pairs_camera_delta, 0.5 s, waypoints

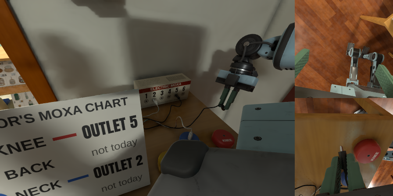R 289 27 479, -25 93 28, 58 38 -72, 12. L -361 138 -135, 0 81 58, 58 -47 66, 110. Base. Head -54 36. Camera 1188, 0 -81 -58

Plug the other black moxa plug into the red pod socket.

R: position x=+25 y=+20 z=-20 rotation rx=-17.5 ry=-21.6 rz=+16.3 grip=-12 | L: position x=+0 y=+0 z=+0 | base forward=+0 left=+0 turn_left=+0.0
